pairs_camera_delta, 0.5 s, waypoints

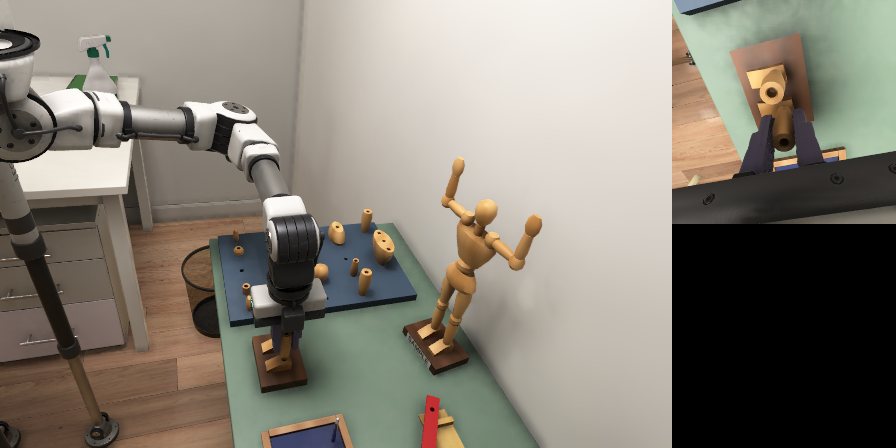R -86 201 768, -11 81 58, 95 -8 30, 19. Base. Camera 1457, 11 -81 -58

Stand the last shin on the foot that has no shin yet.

position x=-2 y=+17 z=+12 rotation rx=+0.1 ry=-0.1 rz=+0.1 grip=-19
